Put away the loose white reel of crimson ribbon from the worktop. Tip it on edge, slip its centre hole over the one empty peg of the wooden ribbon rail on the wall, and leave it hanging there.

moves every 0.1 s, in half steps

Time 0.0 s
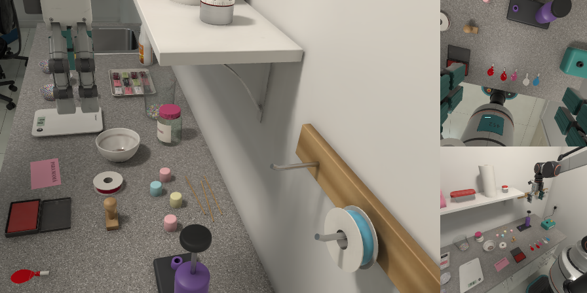C534 R457564371500600500528500404120e345465343

R498498499
R492506510500498500500
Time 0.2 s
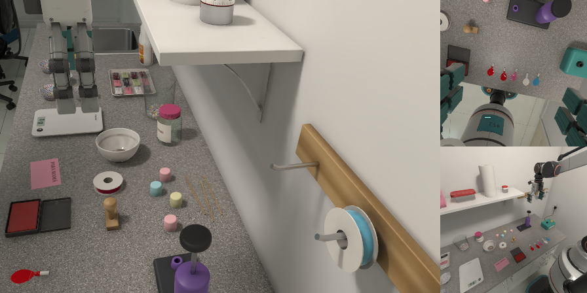C534 R457564371500600500528500404120e345465343

R485520531500496500500
R476536551500492500500
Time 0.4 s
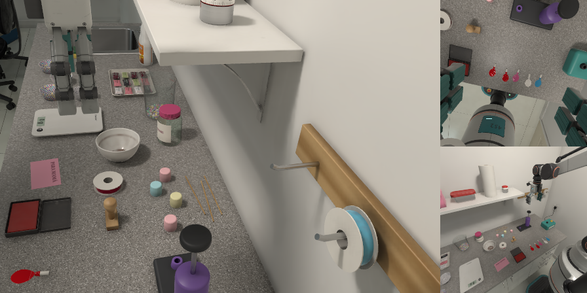C534 R455567375500600500530500405120e346465343

R470546568500488500500
R468554576500484500500
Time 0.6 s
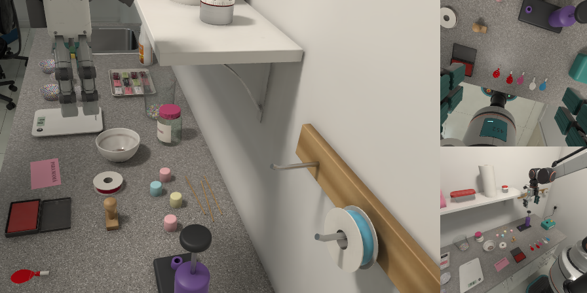C534 R453572382500600499534499406120e347466344

R471558580502480500500
R473560579502478500500
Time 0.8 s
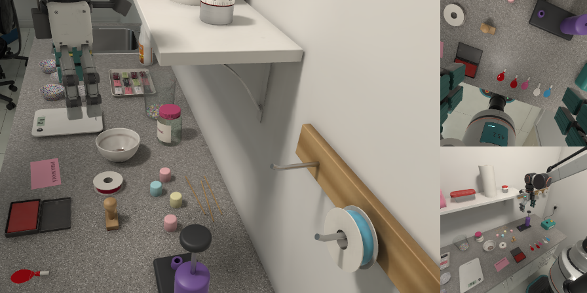C534 R449580393500600499543499410120e350466347

R472562577502478501491
R472564577502478501500
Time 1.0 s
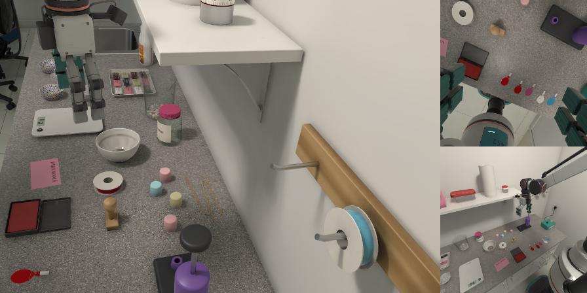C534 R446588402500600500550500414120e354467351

R474564575502476500484
R477566574500474500500
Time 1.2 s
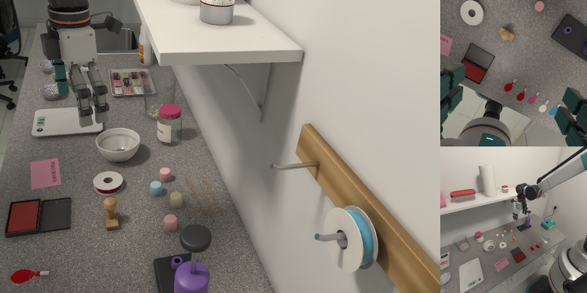C534 R443596411501600499558499419120e359469356

R479566571500476502500
R481568571502476501500
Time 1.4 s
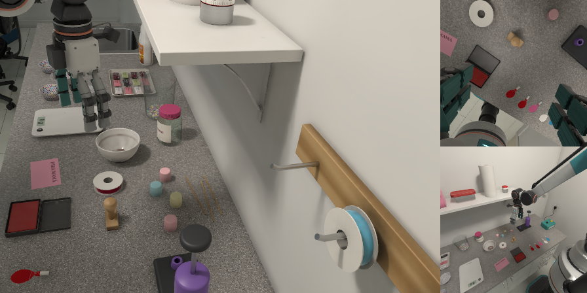C534 R441604419500600499566499425103e364472362

R480572569502476501500
R480574567502476500500
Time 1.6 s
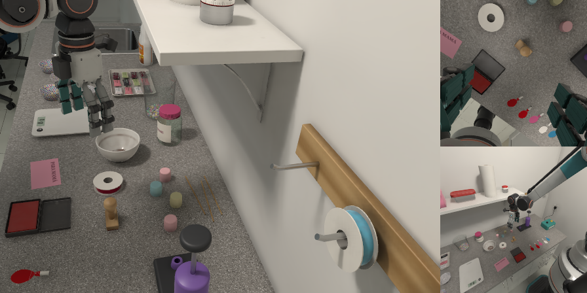C534 R439612427500600499573500431104e369476369

R484574566502476500500
R485576564500478502500
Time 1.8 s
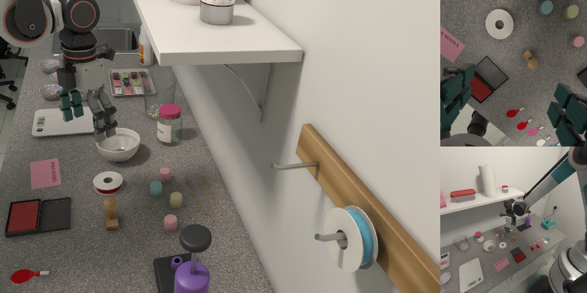C534 R438619433501600500577499437104e374480376

R488580559500480502500
R489584554502482500500
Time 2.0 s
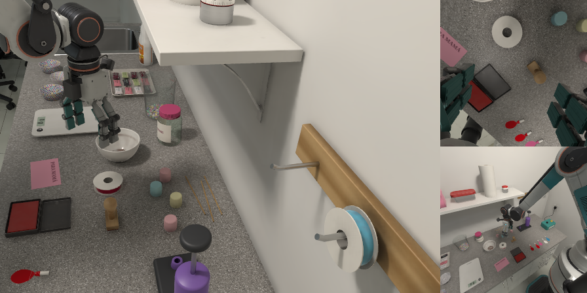C534 R437631442500600499583500444104e379486384

R492586550502484500500
R495588545500486500500
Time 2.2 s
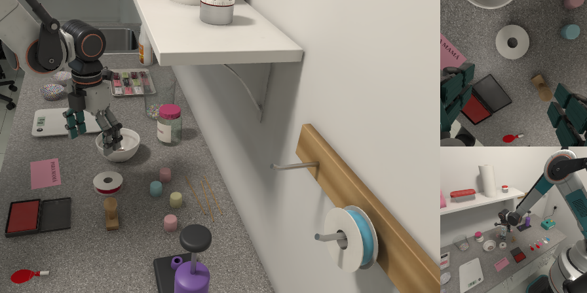C534 R436641447500600500586500449104e383493391

R498590540500492500500
R499582529502496500500
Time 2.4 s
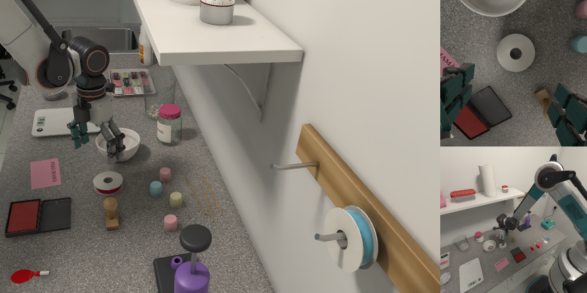C534 R436652452500600500588499452104e387501398

R502568518
R502542508
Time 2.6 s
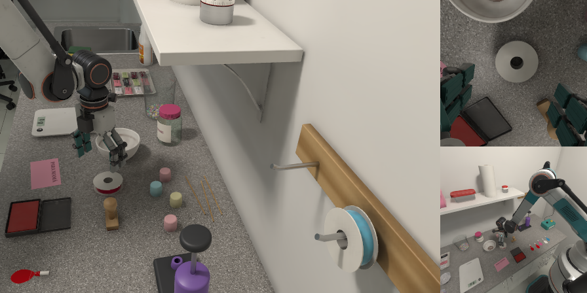C534 R436659454501600500588500452104e390508402

R500514500500500502500
hold
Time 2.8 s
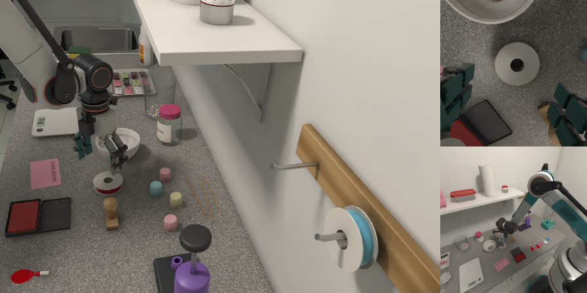C534 R436660454500600500588500452104e391510403

hold
hold
hold
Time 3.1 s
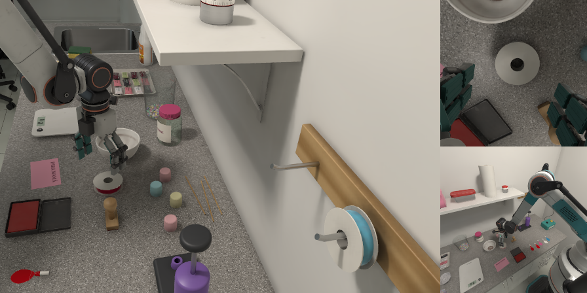C534 R436660454500600500588500452104e391510403

hold
R497494497
hold
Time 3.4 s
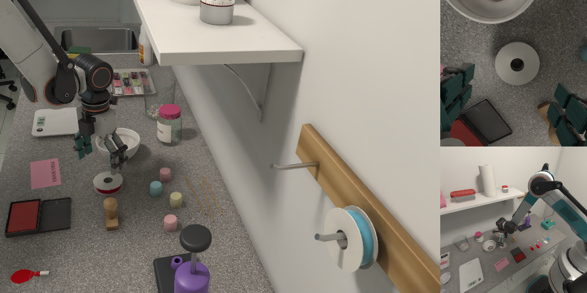C534 R436660454500600500588500452104e391509403

hold
hold
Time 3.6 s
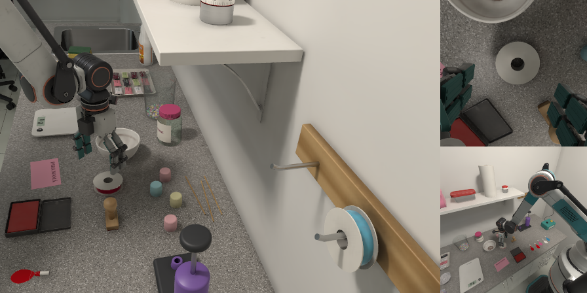C534 R436659454500600500588500452104e390509403

R507516504
R513536511
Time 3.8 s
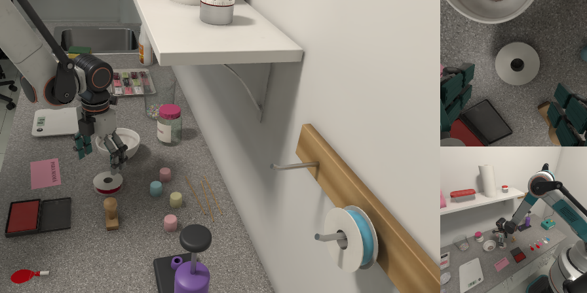C534 R437661454500600500588500452104e391511404

R511552512
R506560507
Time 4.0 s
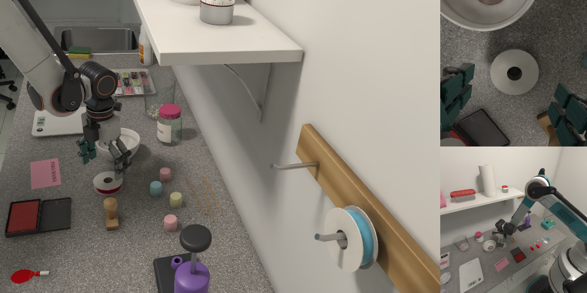C534 R438667456500600500588500452104e394516406

R502558501
R500550498
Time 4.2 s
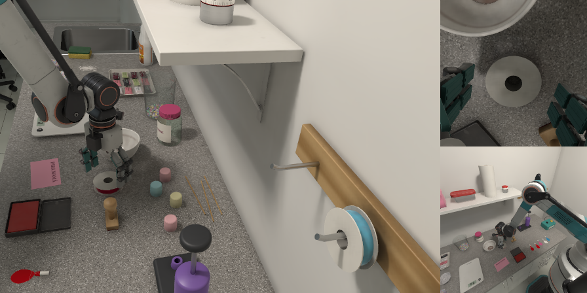C534 R439674456500600500588500452104e396522408

R499538496
R497524497
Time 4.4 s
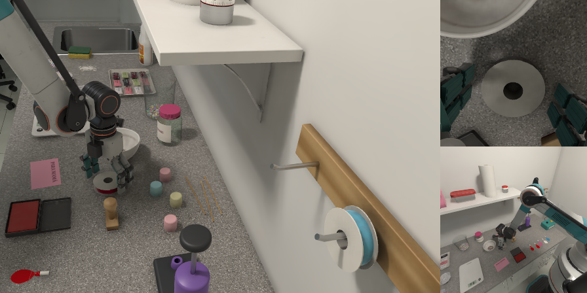C534 R439678456500600500588500452104e397526410

R499510496
R500500498
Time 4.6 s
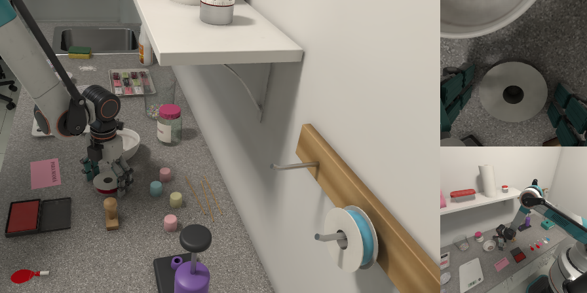C534 R439681456500600500588500452104e397528410

hold
R498496499500500500471
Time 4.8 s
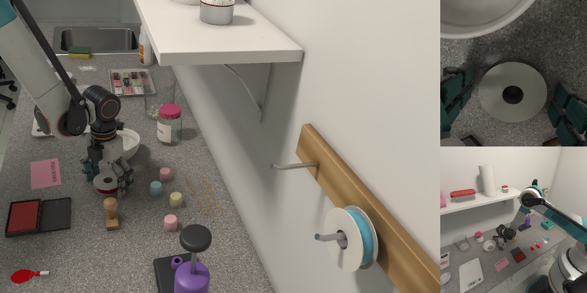C534 R439681456500600500588500452104e397528410

hold
hold
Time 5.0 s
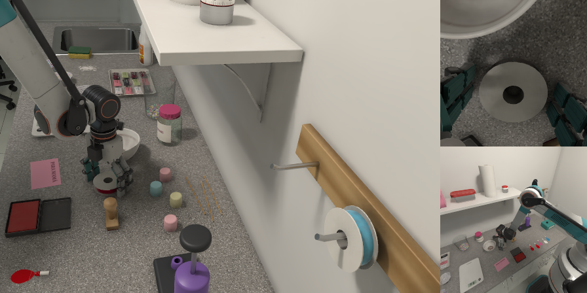C534 R439681456500600500588500452102e397528410

hold
hold
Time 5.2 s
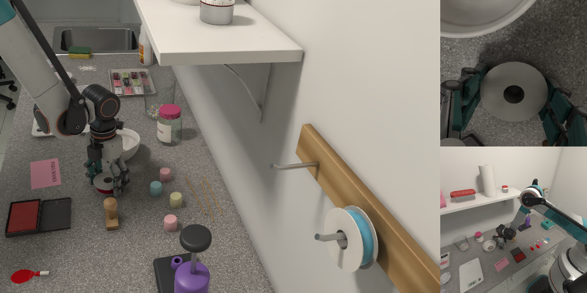C534 R439680456500600500588500452077e397528410

hold
R500498498
R500486498
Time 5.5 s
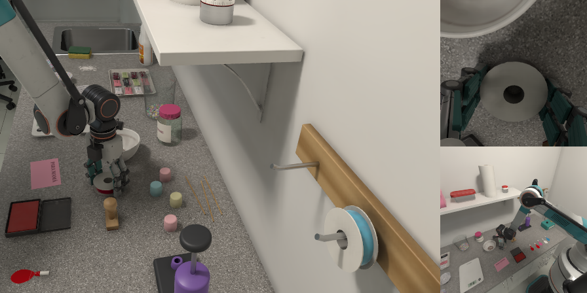C534 R439680456500600500588500452077e397528410

R500470498
R499452496
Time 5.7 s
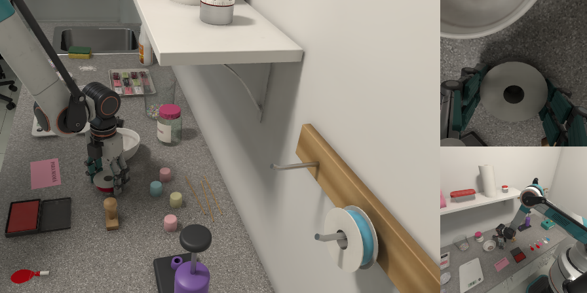C534 R439678456500600500588500452077e397525409

R497440497
R497434497
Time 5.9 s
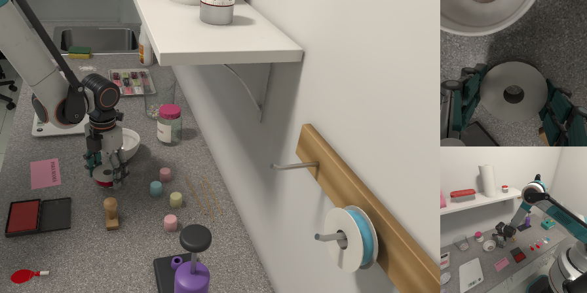C534 R439671456500600500588500452077e395520408

R500438498
R500460498
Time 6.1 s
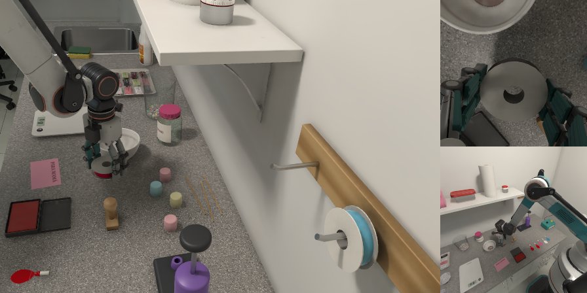C534 R439665456500600500588500452077e393515405

hold
hold
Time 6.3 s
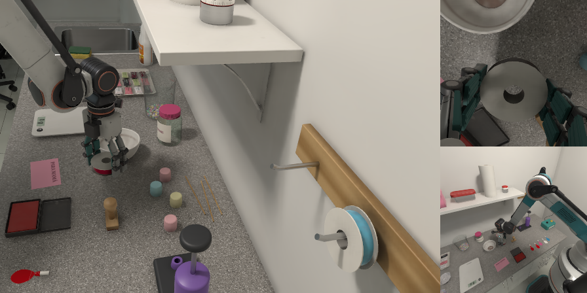C534 R439663456500600500588500452077e392514405

hold
R497470488501502498500
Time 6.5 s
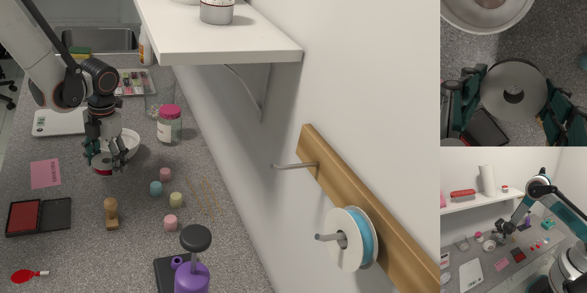C534 R439663456500600500588500452077e392514405

R497440478503504495500
R499420465506508492500
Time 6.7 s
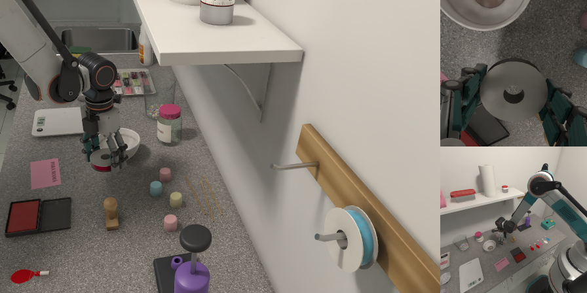C534 R439657454501600501587499451077e390508402

R506412457509512487500
R513410447511514487500
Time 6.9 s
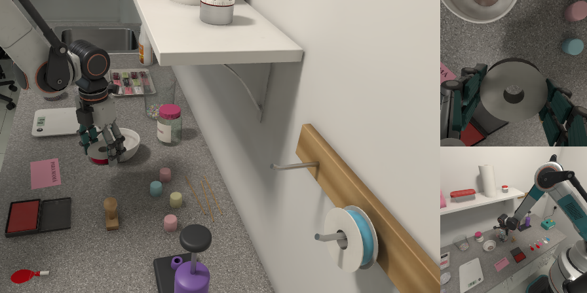C534 R439650451504600503585498448077e387499396

R518416440513514486500
R524424432513516484500
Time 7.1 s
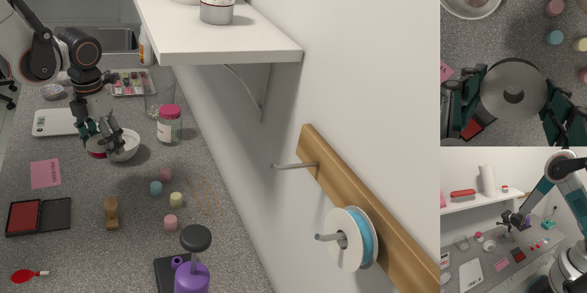C534 R441638444511599508581496442077e383491388

R529428427512516483500
R534434423512516483500
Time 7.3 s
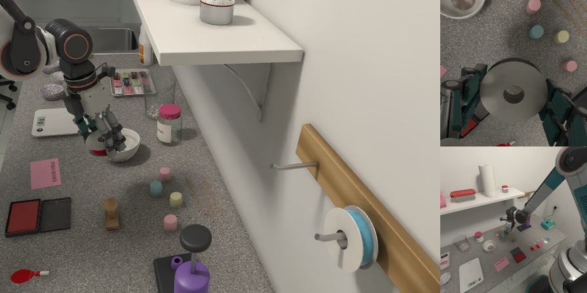C534 R444632438516598511578494438077e379484380

R538440420512518483500
R541446419514518482500
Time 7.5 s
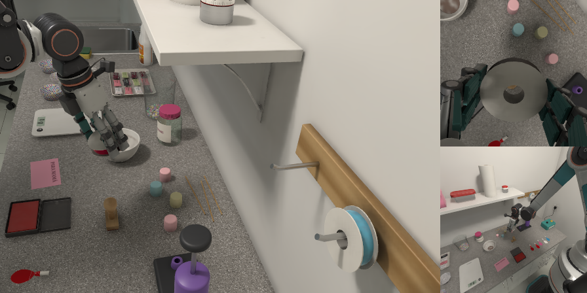C534 R449624427525596515572492432077e375480372

R545452416514518482500
R547456416514518482500
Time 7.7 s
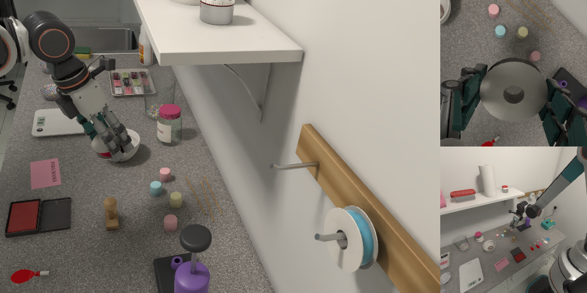C534 R453620420530594518569492428077e373476366

R549458417514518482500
R553462416514520482500
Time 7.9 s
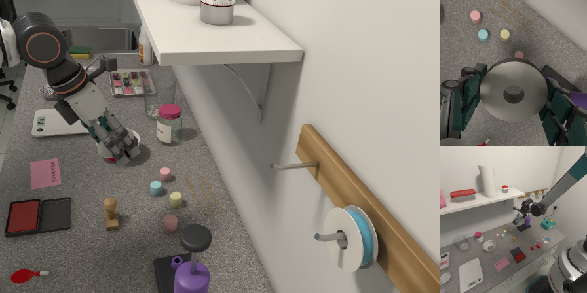C534 R459614409539589521561492422077e371474360

R557466415514520482500
R559470415512518481500
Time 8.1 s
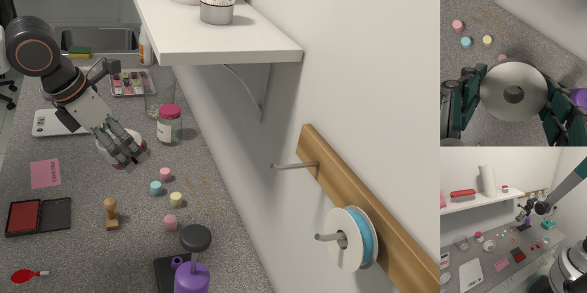C534 R466611400547585523555493417077e370473356

R559474417512518481500
R562476418512518483500
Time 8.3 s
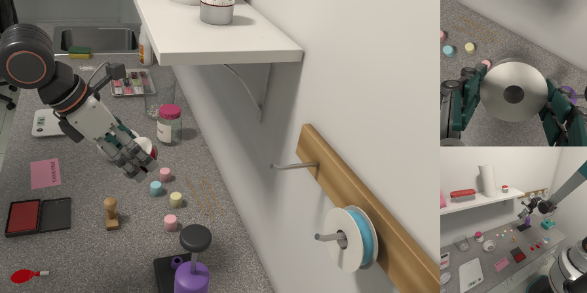C534 R472608391554581524549493413077e370472352

R566478419513516484500
R569482421513516484500
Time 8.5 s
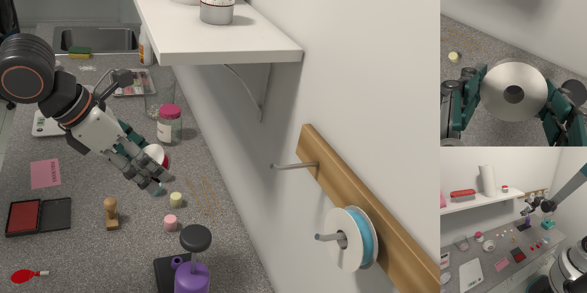C534 R480606382560576524543495410077e372473349

R572486424510516483500
R573488428509516485500
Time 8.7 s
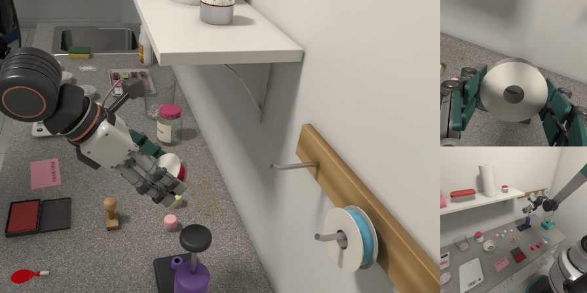C534 R488604374566572524537497407077e376474347

R572490434509514487500
R563492447507512488500
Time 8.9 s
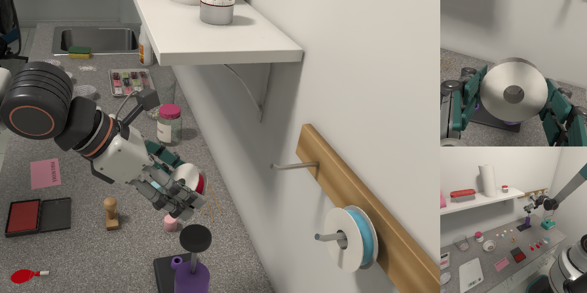C534 R496603366570568523532499405077e380476344

R550496461506508490500
R526498479503504495500
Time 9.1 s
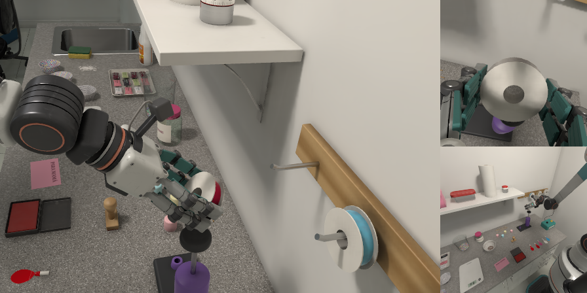C534 R502603362573565522529500404077e384478343

R506496492
hold
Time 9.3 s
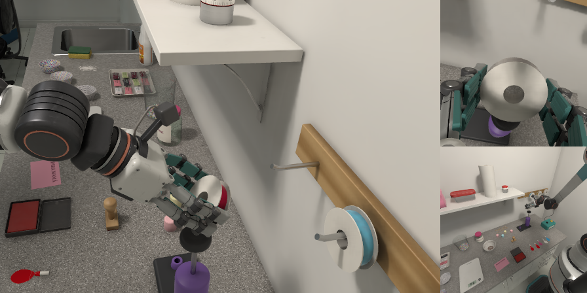C534 R503603361574564522528500404077e384478342

hold
hold
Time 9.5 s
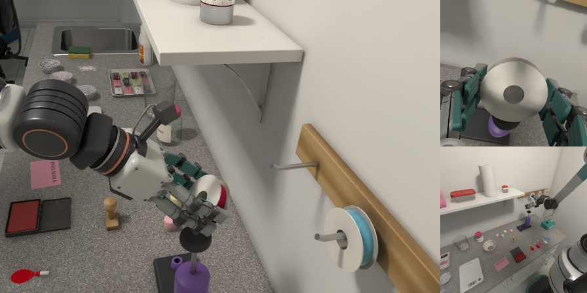C534 R503603361574564522528500404077e384478343

hold
R498498500
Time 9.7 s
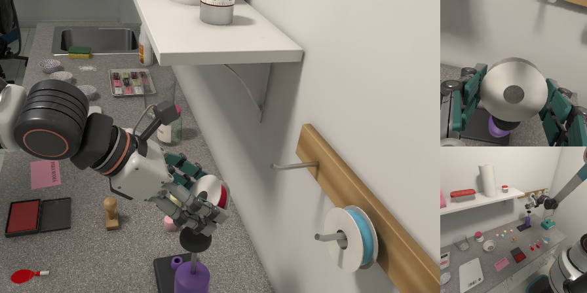C534 R503603361574564522528500404077e384478343

R497500503
hold
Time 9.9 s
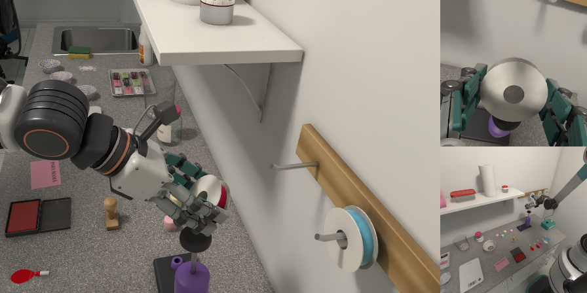C534 R503603361574564522528500404077e385478343

hold
R498496499
hold
